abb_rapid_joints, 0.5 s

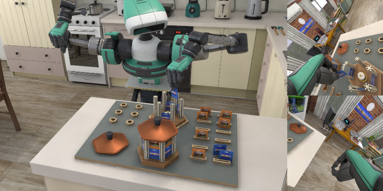R joints 147 79 -84 116 -85 105 -137, 399 -325 287, 0 0 -100, 99 -12 0, 0, tips 13 40 123, 18 50 125, 6 44 68, -10 41 60, -22 40 55. L joints -25 110 61 109 111 -63 -7, 513 241 201, 14 2 -99, -74 67 -9, 0, tips 15 -39 124, 16 -53 126, 7 -44 66, -10 -41 58, -22 -41 53. Torso joints 185. Base. Camera 1543 412 718, -85 -25 -47, -27 96 -3
T_ROB_R: MoveAbsJ [147.3,78.8,-83.7,116.1,-85.1,105.4,-137.1], vmax, fine, tool0;
T_ROB_R: g_MoveTo 0.0;
T_ROB_R: Set_thumb [12.8,39.9,123.1];
T_ROB_R: Set_index [18.4,50.4,125.0];
T_ROB_R: Set_middle [6.2,43.8,67.6];
T_ROB_R: Set_ring [-9.7,40.9,60.3];
T_ROB_R: Set_little [-21.7,40.3,54.7];
T_ROB_L: MoveAbsJ [-25.0,110.1,61.0,108.6,111.3,-62.6,-6.6], vmax, fine, tool0;
T_ROB_L: g_MoveTo 0.0;
T_ROB_L: Set_thumb [14.9,-39.4,124.5];
T_ROB_L: Set_index [16.4,-52.9,125.9];
T_ROB_L: Set_middle [6.7,-43.8,66.0];
T_ROB_L: Set_ring [-10.3,-41.3,58.3];
T_ROB_L: Set_little [-21.7,-41.0,52.7];
Set_torso [184.6];
Set_base [0.0,0.0,0.0];

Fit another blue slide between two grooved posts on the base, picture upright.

T_ROB_R: MoveAbsJ [147.4,78.8,-83.7,116.1,-85.0,105.5,-137.0], vmax, fine, tool0;
T_ROB_R: Set_thumb [14.6,42.8,122.9];
T_ROB_R: Set_index [18.5,48.1,124.1];
T_ROB_R: Set_middle [6.2,43.8,67.0];
T_ROB_R: Set_ring [-9.8,41.0,60.3];
T_ROB_R: Set_little [-21.4,40.2,54.8];
T_ROB_L: MoveAbsJ [-30.3,117.0,64.9,110.1,117.7,-57.1,-14.2], vmax, fine, tool0;
T_ROB_L: Set_thumb [16.2,-46.1,122.5];
T_ROB_L: Set_index [17.5,-45.6,123.5];
T_ROB_L: Set_middle [6.7,-43.7,65.9];
T_ROB_L: Set_ring [-10.5,-41.5,58.2];
T_ROB_L: Set_little [-21.1,-40.2,53.1];
